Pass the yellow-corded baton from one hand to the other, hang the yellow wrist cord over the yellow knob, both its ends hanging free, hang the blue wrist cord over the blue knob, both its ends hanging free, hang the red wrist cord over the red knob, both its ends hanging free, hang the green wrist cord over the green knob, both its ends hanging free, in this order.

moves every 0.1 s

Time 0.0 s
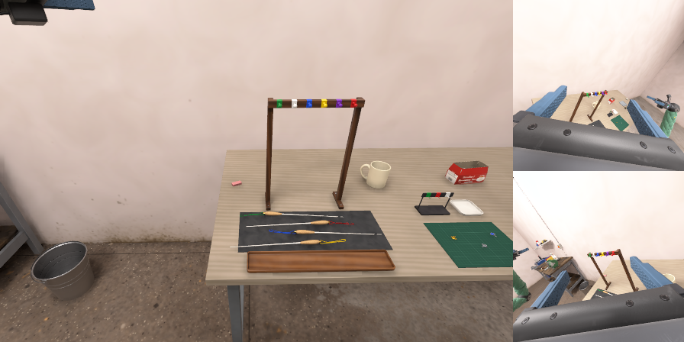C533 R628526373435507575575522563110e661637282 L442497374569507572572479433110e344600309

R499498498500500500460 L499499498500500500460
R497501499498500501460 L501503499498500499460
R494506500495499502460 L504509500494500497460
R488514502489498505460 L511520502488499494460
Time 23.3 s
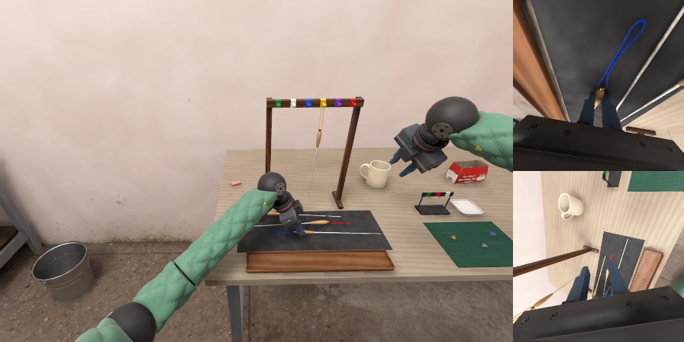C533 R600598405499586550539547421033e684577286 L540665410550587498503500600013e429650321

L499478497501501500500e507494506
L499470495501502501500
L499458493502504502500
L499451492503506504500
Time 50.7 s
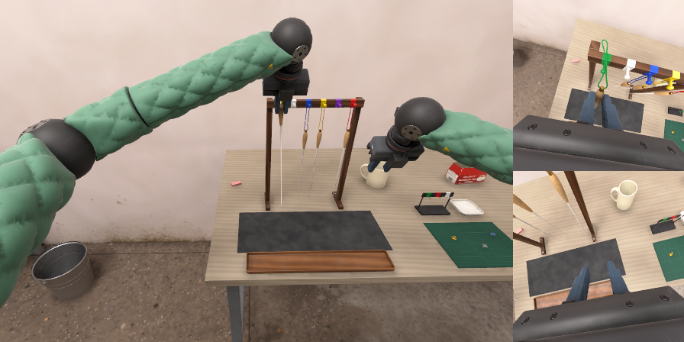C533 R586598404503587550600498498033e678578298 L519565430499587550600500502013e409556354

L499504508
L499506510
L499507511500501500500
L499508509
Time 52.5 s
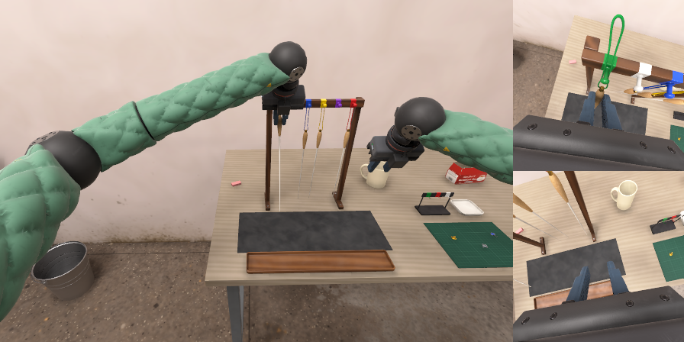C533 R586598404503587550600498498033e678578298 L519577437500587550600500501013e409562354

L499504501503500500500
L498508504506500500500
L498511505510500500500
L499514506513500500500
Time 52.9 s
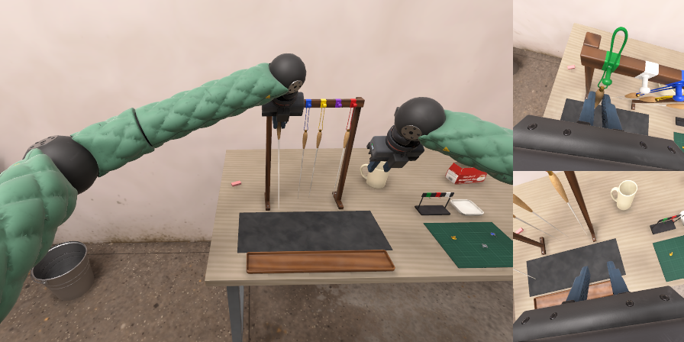C533 R586598404503587550600498498033e678578298 L519581439499581559600500501013e408564353

L499515506515500501500
L499513506514500501500
L499513505513500500500
L499511504512500500500
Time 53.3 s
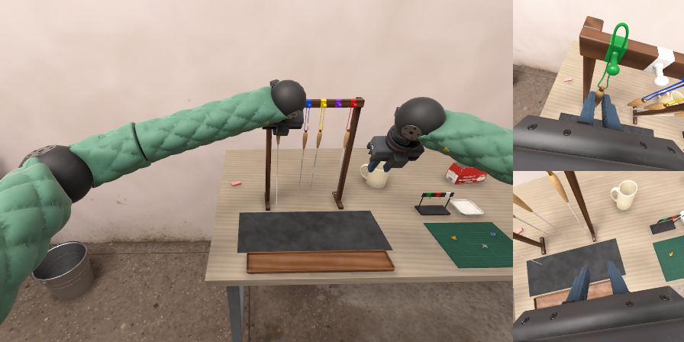C533 R586598404503587550600498498033e678578298 L519588442499568573600500502013e404569352

L499512503511500500500
L499511503511500500500
L499511503510500500500
L498508502509500500500
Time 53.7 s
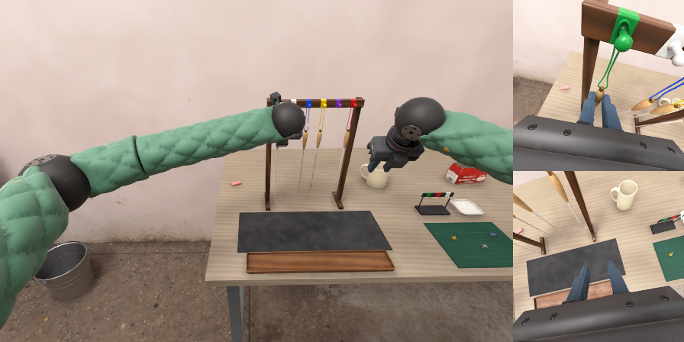C533 R586598404503587550600498498033e678578298 L519593444499557582600500502013e402573351

L499506501507501500500
hold
L499499499501500500500
hold
hold
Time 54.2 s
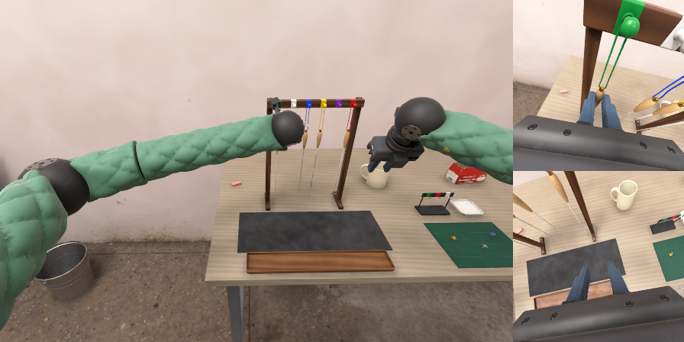C533 R586598404503587550600498498033e678578298 L519594444499553585600500501013e402575351

L499498499500500500519
hold
R499498499
L499498498
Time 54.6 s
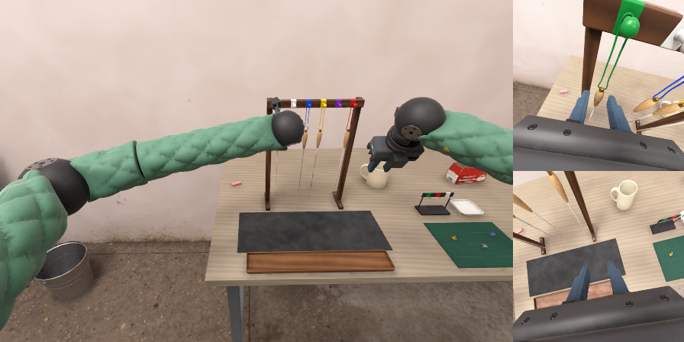C533 R586598404503587550600498498033e678578298 L518594444499553585600500501032e402575351

hold
hold
hold
hold
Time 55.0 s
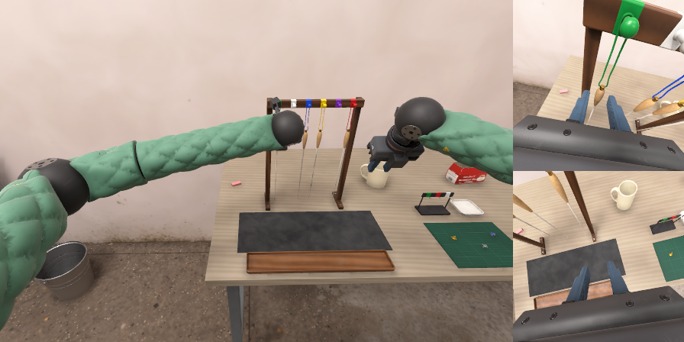C533 R586598404503587550600498498033e678578298 L518594444499553585600500501032e401575351

hold
hold
hold
L499498494
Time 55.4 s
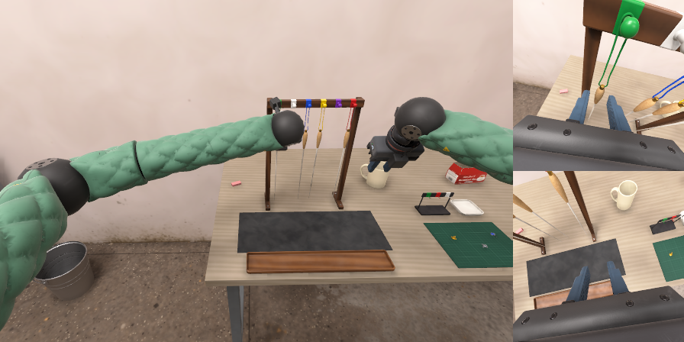C533 R586598404503587550600498498033e678578298 L518594444499553585600500501032e401575351

L499498488
L499497479
L499497471500500500511
L498496463499500500500
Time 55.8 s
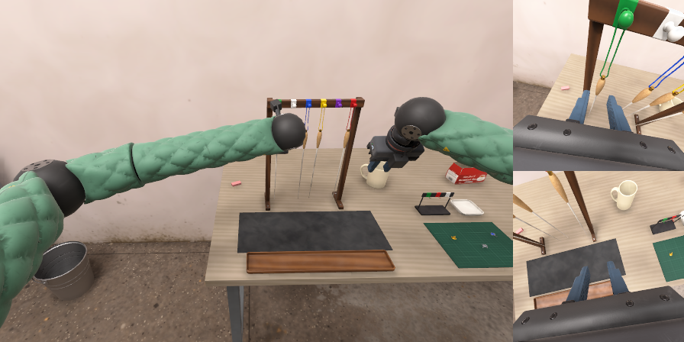C533 R586598404503587550600498498033e678578298 L519593437499553585600500501032e399576350

L493497459497499500530
L484498459494499500500e485501495
L475499460490500499518e477500492
L464499463485500499500
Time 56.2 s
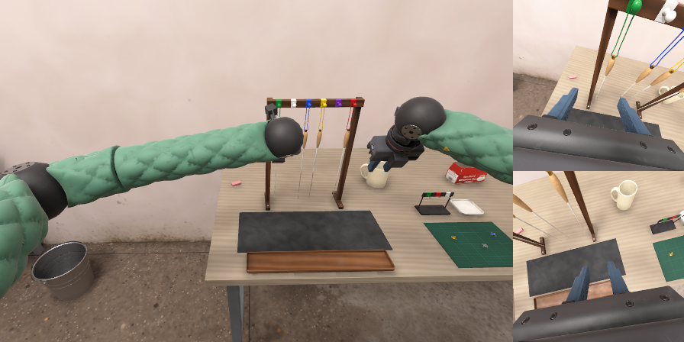C533 R586598404503587550600498498033e678578298 L514593422499558582600500501072e391576348

L457500464482500500500
L456500468482500500500
L462500472484500500500
L472499479487500500500
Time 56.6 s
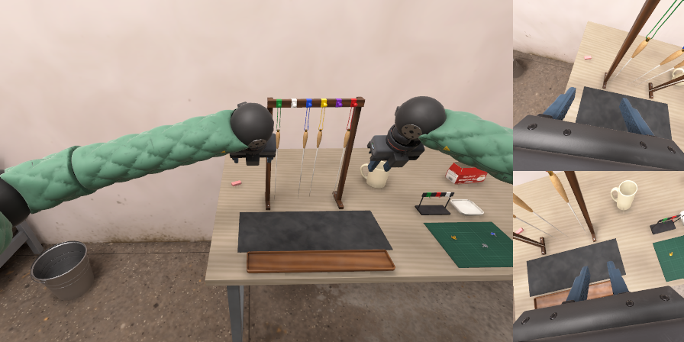C533 R586598404503587550600498498033e679578298 L497593408499576565600500501080e378576341

L481499486491500500500
L490499493
hold
hold
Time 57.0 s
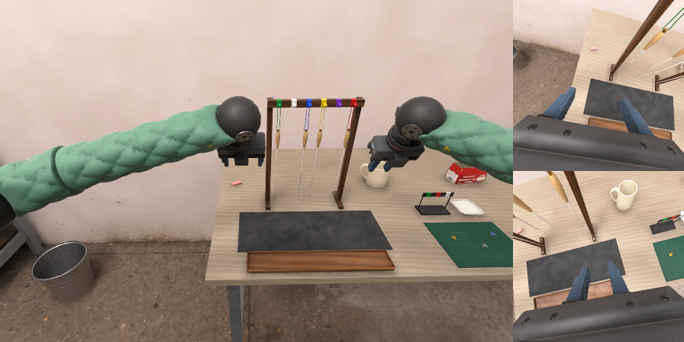C533 R586598405503587550600498498033e679578298 L492593405500581558600500501080e374576339

hold
hold
hold
L499499498
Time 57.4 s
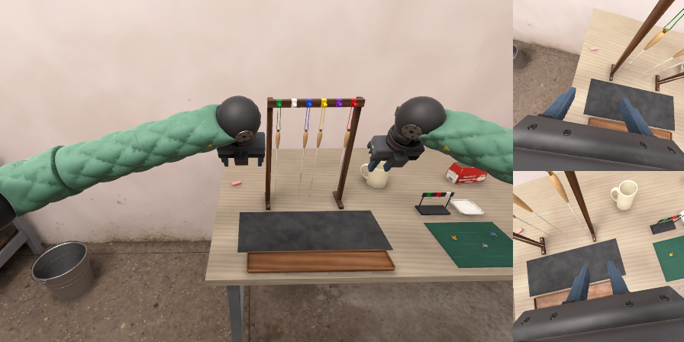C533 R586598405503587550600498498033e679578298 L492593405499581558600500501080e374576339

hold
hold
L499498499
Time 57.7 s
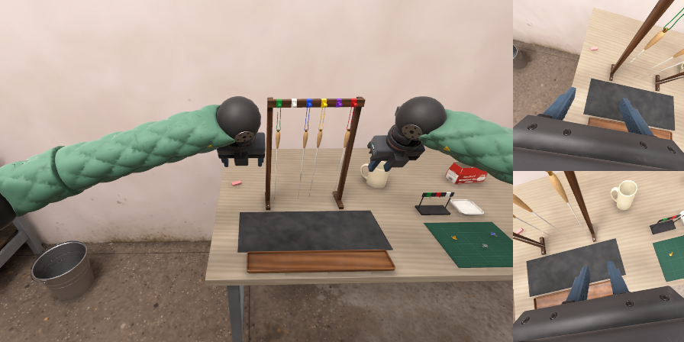C533 R586598405503587550600498498033e679578298 L492593404499581558600500501080e374576339

done
